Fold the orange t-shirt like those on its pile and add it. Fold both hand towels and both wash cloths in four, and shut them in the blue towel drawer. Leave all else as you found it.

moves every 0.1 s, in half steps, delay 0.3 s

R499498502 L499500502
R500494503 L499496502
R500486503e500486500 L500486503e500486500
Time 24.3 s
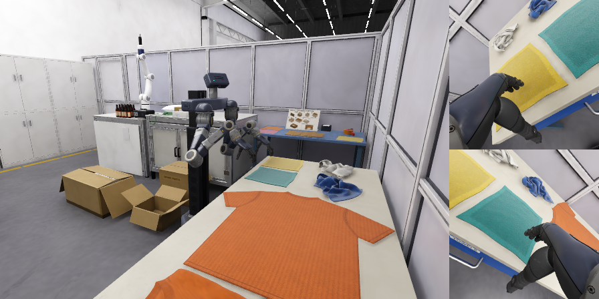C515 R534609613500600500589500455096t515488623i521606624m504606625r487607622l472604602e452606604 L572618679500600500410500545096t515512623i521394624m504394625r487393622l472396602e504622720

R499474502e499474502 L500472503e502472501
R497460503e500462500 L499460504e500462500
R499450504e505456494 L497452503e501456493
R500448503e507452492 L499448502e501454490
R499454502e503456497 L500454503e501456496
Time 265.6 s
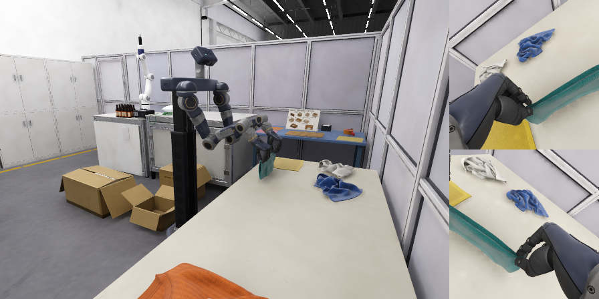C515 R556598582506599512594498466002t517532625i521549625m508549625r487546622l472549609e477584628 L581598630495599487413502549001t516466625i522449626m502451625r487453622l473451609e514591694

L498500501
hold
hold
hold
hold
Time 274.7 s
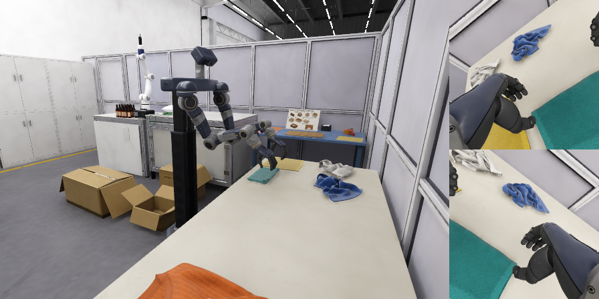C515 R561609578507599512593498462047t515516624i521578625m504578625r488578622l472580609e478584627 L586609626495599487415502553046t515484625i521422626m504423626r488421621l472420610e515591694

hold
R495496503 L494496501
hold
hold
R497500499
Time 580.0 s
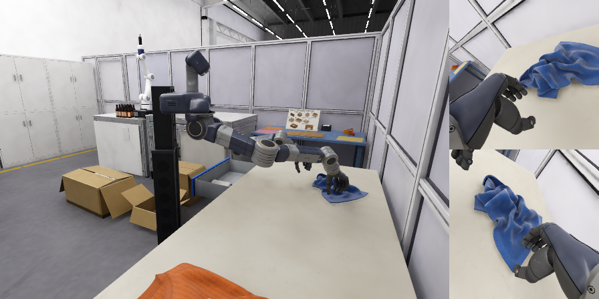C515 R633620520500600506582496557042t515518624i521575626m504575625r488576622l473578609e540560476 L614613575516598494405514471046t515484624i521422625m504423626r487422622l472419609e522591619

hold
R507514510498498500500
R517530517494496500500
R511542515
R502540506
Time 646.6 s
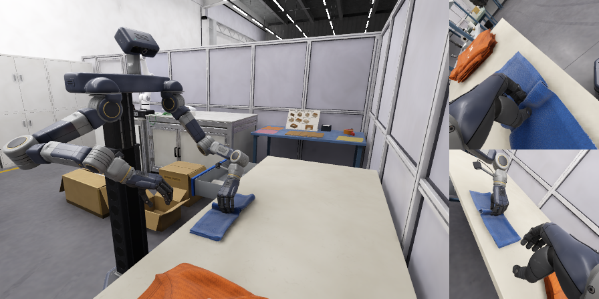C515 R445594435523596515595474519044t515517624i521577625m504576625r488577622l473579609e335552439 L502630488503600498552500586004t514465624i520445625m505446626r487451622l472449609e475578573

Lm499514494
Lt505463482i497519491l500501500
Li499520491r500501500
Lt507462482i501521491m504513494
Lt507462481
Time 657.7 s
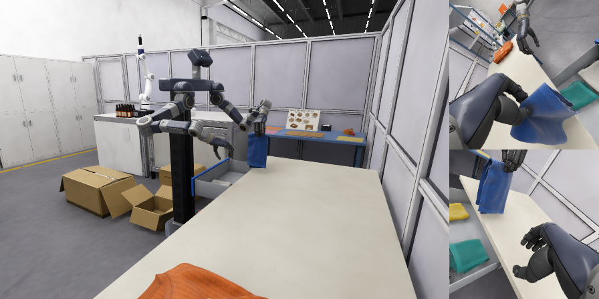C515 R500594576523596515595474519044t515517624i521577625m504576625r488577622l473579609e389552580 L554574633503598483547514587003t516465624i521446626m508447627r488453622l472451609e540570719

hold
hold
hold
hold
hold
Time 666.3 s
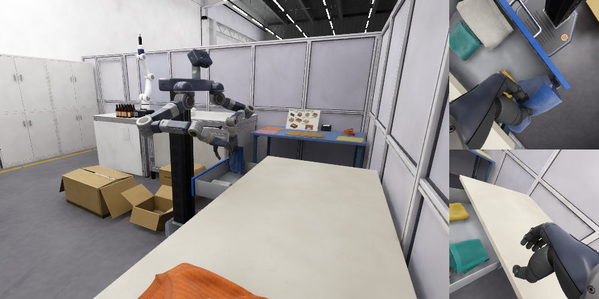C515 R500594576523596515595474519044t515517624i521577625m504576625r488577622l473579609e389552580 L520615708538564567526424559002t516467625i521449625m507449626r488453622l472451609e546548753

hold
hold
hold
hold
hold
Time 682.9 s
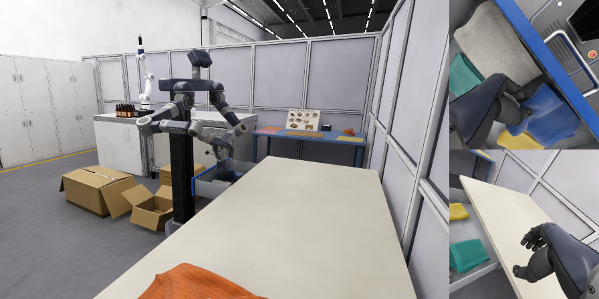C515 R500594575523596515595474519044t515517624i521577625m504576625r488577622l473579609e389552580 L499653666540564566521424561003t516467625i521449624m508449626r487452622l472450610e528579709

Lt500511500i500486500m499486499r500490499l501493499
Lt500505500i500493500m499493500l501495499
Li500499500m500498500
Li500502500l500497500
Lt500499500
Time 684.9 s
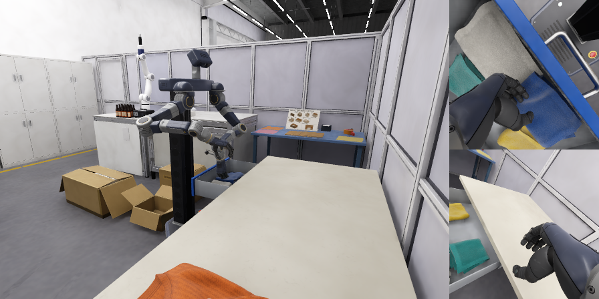C515 R500594576523596515595474519044t515517624i521577625m504576625r488577622l473579609e389552580 L498652664540564565522424562027t515474624i521432625m504432625r487432621l472429609e527579708

L490470485489500505500
L495466491486502507500
L497464495484502508500
L498462496484502508500
L498460496485502510500
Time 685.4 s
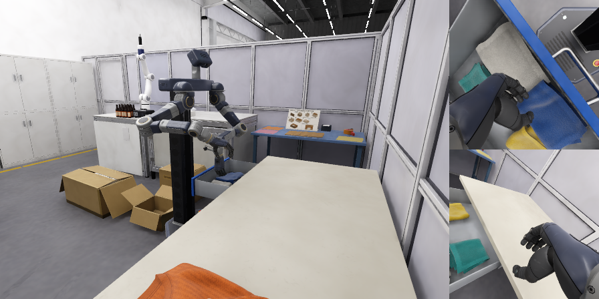C515 R500594575523596516595474519044t515517624i521577625m504576625r488577622l473579609e389552580 L495644658537572558526432568027t515474624i521432625m504432625r487432621l472429609e529578708

L499458498483502511500e519488528
L500454500482502509500
L501456502484502508500
L501474502489500505500
L501492502
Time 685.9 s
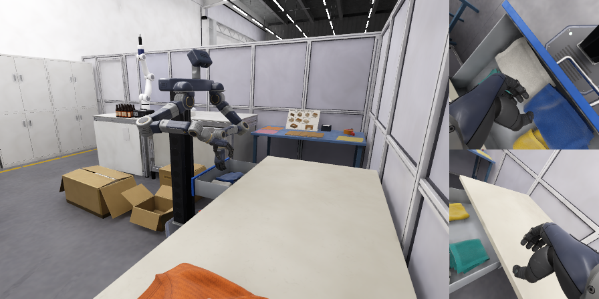C515 R500594575523596515595474519044t515517624i521577625m504576625r488577622l473579609e389552580 L495634656531584545533446577027t515474624i521432625m504432625r487432621l472429609e533576716

hold
L499500503
hold
B499493500
B496481500
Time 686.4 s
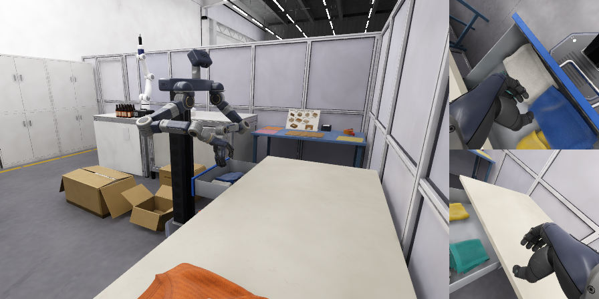C515 R500594575523596515595474519044t515517624i521577625m504576625r488577622l473579609e389552580 L495630656529586541535450580027t515474624i521432625m504432625r487432621l472429609e534575719

B493467501
B491457501
B489449501
B489447501
B489449501
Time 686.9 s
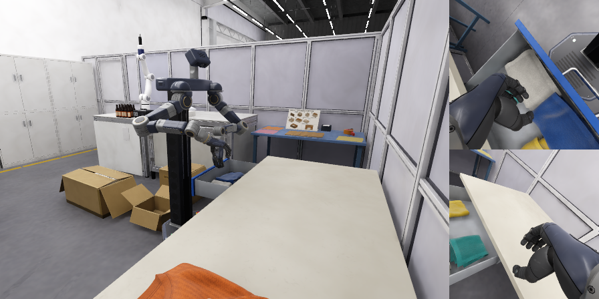C515 R492594566523596515595474519044t515517624i521577625m504576625r488577622l473579609e381552570 L487630647529587541534451580027t515474624i521432625m504432625r487432621l472429609e526575709

B491455501
B493464501
B495476501
B497489500
B492497500
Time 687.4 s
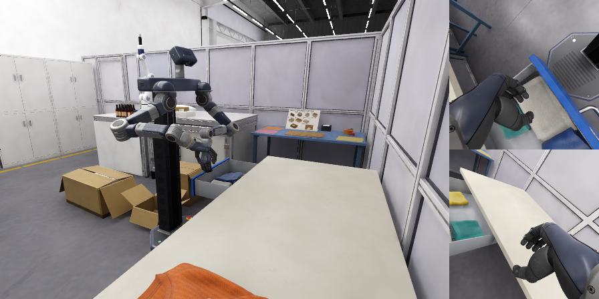C515 R475594545523596516595474519044t515517624i521577625m504576625r488577622l473579609e365552549 L470630625529586542534450580027t515474624i521432625m504432625r487432621l472429609e510575689

B479497500
L496498504500500500500 B463494500
B453492500
B449491500
B452491500
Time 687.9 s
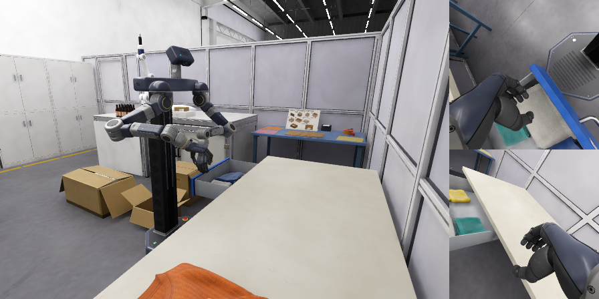C515 R468594546522596516595475520044t515517624i521577625m504576625r488577622l473579609e355552550 L462631627528587541534451580027t515474624i521432625m504432625r487432621l472429609e499575689

B462492500
B478496500
hold
hold
hold
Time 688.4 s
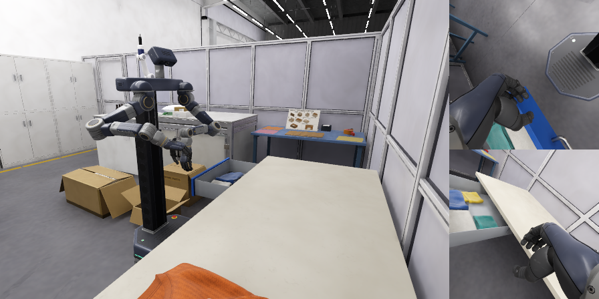C515 R443593552524596515594473520044t515517624i521577625m504576625r488577622l473579609e334552556 L437630633529586541534450580027t515474624i521432625m504432625r487432621l472429609e478575695

hold
hold
hold
hold
hold
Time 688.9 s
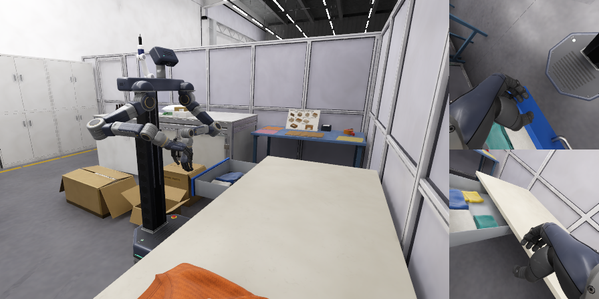C515 R445594552523596516595474520044t515517624i521577625m504576625r488577622l473579609e334552556 L439630633529586542534450580027t515474624i521432625m504432625r487432621l472429609e478575695

hold
hold
L498506532496502506500
L498512559492502515500
L504518561491502518500
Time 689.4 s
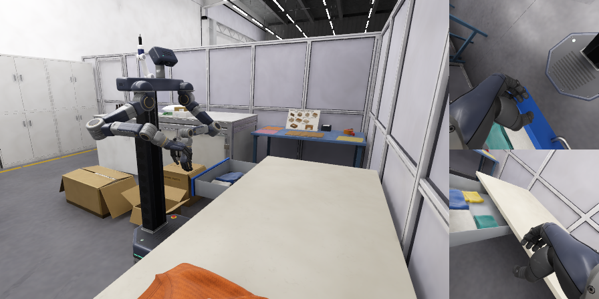C515 R445594552523596516595474520044t515517624i521577625m504576625r488577622l473579609e334552556 L439630633529586542534450580027t515474624i521432625m504432625r487432621l472429609e478575695

L507524550493502517500
L509532540495500512500
L512540532496500506500
L512550528498500505500
L510558524496500506500
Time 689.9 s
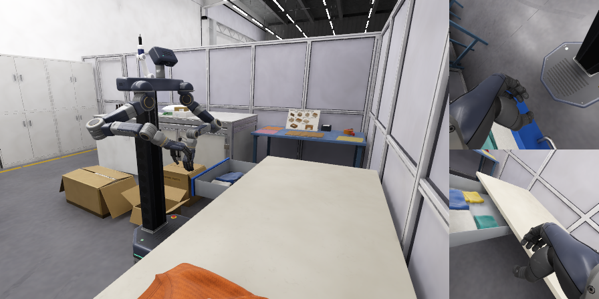C515 R444594552523596516595474520044t515517624i521577625m504576625r488577622l473579609e334552556 L440637646517592535541461582027t515474624i521432625m504432625r487432621l472429609e480571716

L509564518496498504500
L507564514496498504500
L502542508
hold
L498500501
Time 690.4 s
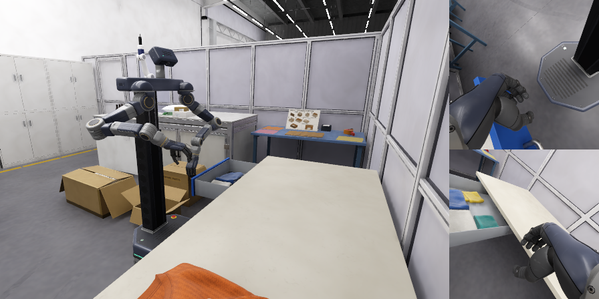C515 R444594552523596516595474520044t515517624i521577625m504576625r488577622l473579609e334552556 L443653651513594533543465583027t515474624i521432625m504432625r487432621l472429609e478570722

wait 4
L498500501
hold
hold
hold
L515504495494502496500
L531508486487502493500
L539510485487500493500
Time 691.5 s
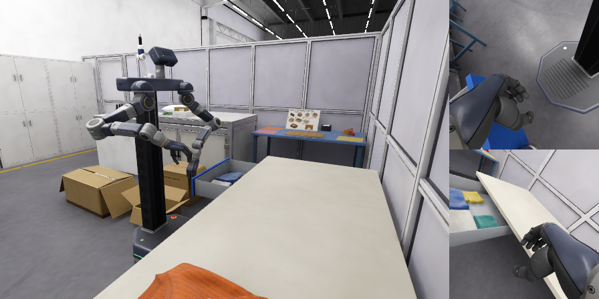C515 R444594552523596516595474520044t515517624i521577625m504576625r488577622l473579609e334552556 L443655651512594532543466584027t515474624i521432625m504432625r487432621l472429609e478571722

L539508485487500493500
L543508483487498491500
L543506483487496491500
L544506485487494491500
L544504485487494491500l498501500
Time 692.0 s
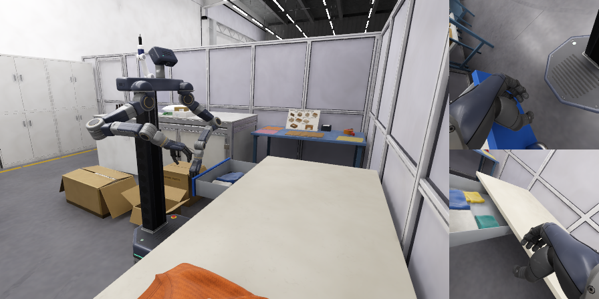C515 R444594552523596516595474520044t515517624i521577625m504576625r488577622l473579609e334552556 L451657647518596522542472586027t515474624i521432625m504432625r487432621l474429609e478569724

L544504485487494491500l497501500
L543502483487494491500
L545502482487494491500
L545502482488494490500l497500500
L543502483489494492500l496500500
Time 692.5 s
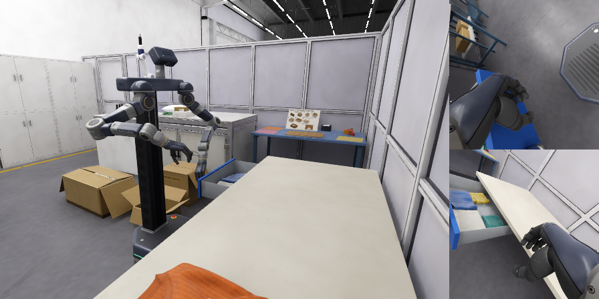C515 R444594552523596516595474520044t515517624i521577625m504576625r488577622l473579609e334552556 L462658642526596511537479591027t515474624i521432625m504432625r487432621l474430609e476570727

L543502483487494493500
L543502483487496491500l496501501
L543502483487496491500
L543502483487494491500l496501501
L543502483487494491500
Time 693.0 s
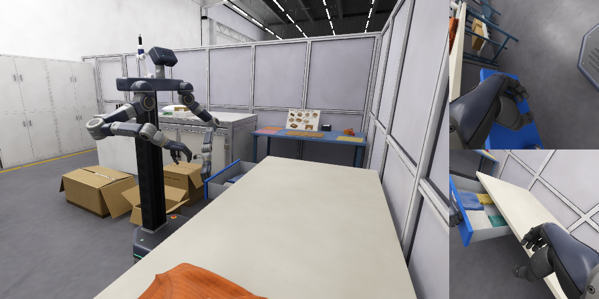C515 R444594552523596516595474520044t515517624i521577625m504576625r488577622l473579609e334552556 L473659636533594502532487594027t515474624i521432625m504432625r487432621l473430609e475571727

L541502484487496491500l495500500
L543502483487496491500
L543504483487496491500
L543504483487498491500l496499500
L541504484487498491500
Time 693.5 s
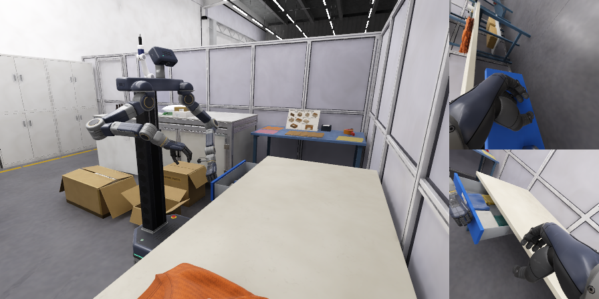C515 R444594552523596516595474520044t515517624i521577625m504576625r488577622l473579609e334552556 L484660631541591492528496596027t515474624i521432625m504432625r487432621l472431610e471574727

L541502484487496491500
L540502482487496491500
L540504482487498491500l496499500
L540504482485498492500
L541504484485498492500
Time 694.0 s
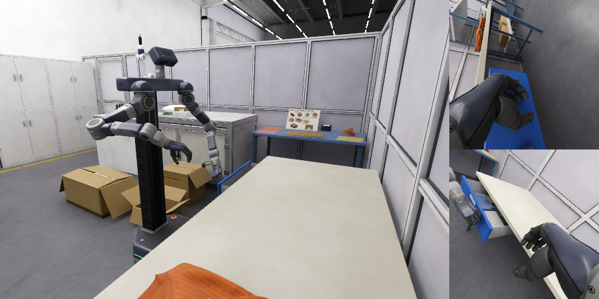C515 R444594552523596516595474520044t515517624i521577625m504576625r488577622l473579609e334552556 L496661625548586482526505596027t515474624i521432625m504432625r487432621l473430609e469578724

L541504484487498493500l496499500
L540504482487498493500
L540504482487498491500
L541504484487498493500
L535502485493498495500
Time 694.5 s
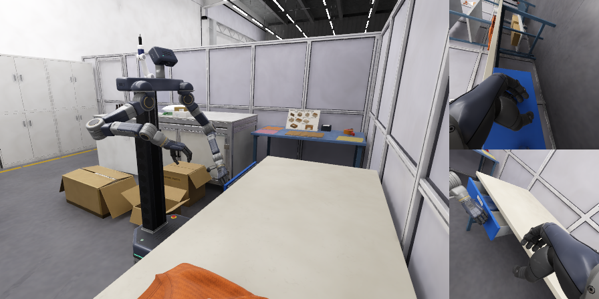C515 R444594552523596516595474520044t515517624i521577625m504576625r488577622l473579609e334552556 L507662620555579473526515595027t515474624i521432625m504432625r487432621l473430609e468580718

L529498487
L524498490l496500500
L521498492
L519498493
L517498494
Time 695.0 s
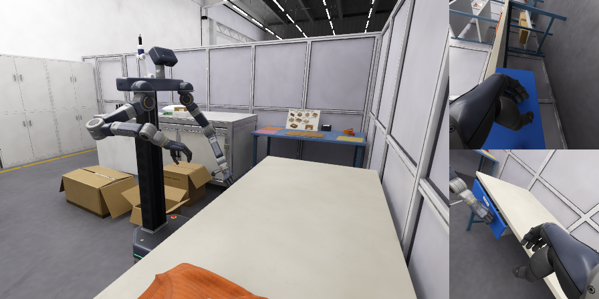C515 R444594552523596516595474520044t515517624i521577625m504576625r488577622l473579609e334552556 L516663615559574468526520594027t515474624i521432625m504432625r487432621l472430609e470581711

L515498495
L512498496l496500500
L510498497
L510498497l496499501
L508498498
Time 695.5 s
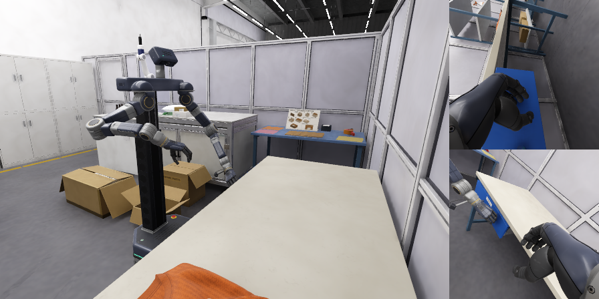C515 R444594552523596516595474520044t515517624i521577625m504576625r488577622l473579609e334552556 L521663613559574468526520594027t515474624i521432625m504432625r487432621l472430609e473579707

L506500499
L504500500
hold
hold
hold
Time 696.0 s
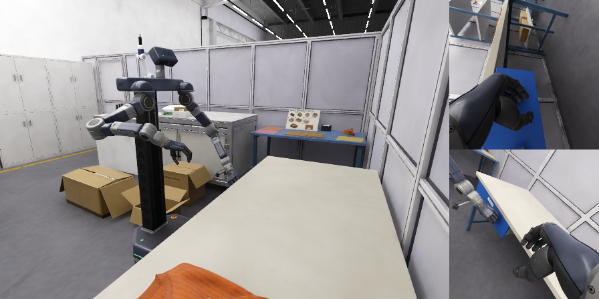C515 R444594552523596516595474520044t515517624i521577625m504576625r488577622l473579609e334552556 L523663612559574468526520594027t515474624i521432625m504432625r487432621l471430610e474579705

L501498502
L503498501
L504500498
L505500497
hold
Ll496498500
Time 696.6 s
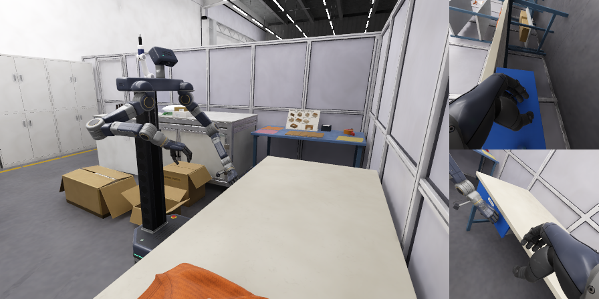C515 R444594552523596516595474520044t515517624i521577625m504576625r488577622l473579609e334552556 L524662611559574468526520594027t515474624i521432625m504432625r487432621l471431610e474578704

hold
Ll496497500
Rt500496500i500504500m500504500r500504500l500504500 L499500503t500506500i500495500m500495500r500494500l496493500
Rt500487500i500512500m500513500r500513500l500510500 L487500509502498504500t500514500i500486500m500486500r500488500l499484500
Rt500480500i500519500m500520500r500517500l500515498 L469500514504500504500t500521500i500479500m500479500r500481500l503473496
Rt500475499i500520501m500524500r500521500l500517494 L459498516504500504500t500525500i500478500m500476500r500475500l504476494
Ri500518499m500518500r500518500l500515493 L460496518504500504500t500524499i500475499m500476500r501477500l501481493
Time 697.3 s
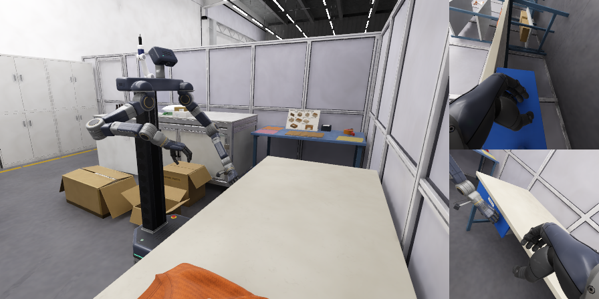C515 R444594552523596516595474520049t515515625i521579625m504579625r488579622l473581609e334552556 L524662612559574468526520594033t515477624i521429625m504429625r487429622l472429609e474579705

L463494519506502504500t500517499m500483500r500485500l499491497
L463494519506502504500t500509499r500492500
Rl499504498 L464496518504500504500r500495500
L464496518504500504500l499499499
L466492517506500504500
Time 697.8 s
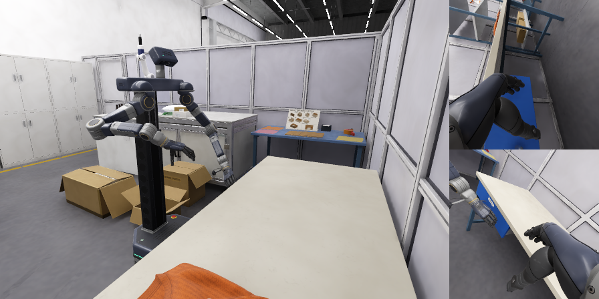C515 R444594552523596516595474520096t515488623i521605625m504606626r488606622l473601604e334552556 L514662616557577471525517595096t515511623i521394624m504395625r488397622l473396603e471580714

L469490518506500504500
L471490517506500504500
L471488519507500505500
L471484519507500505500
L471482519507500505500
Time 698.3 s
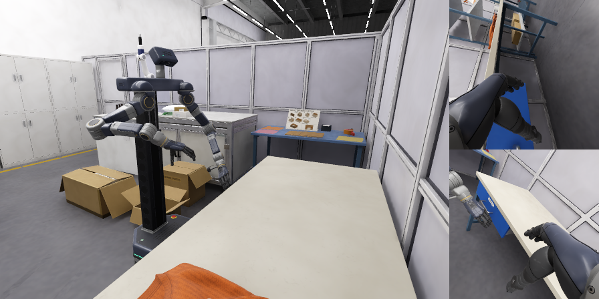C515 R444594552523596516595474520096t515488623i521604625m504606626r488606622l472604602e334552556 L505660621554581476525513596096t515512623i521395624m504394625r488393622l473399604e467580722

L472480521509500504500
L472478521509500504500
L472476521507500505500
L475474522507500505500
L477472521507500505500e510480520
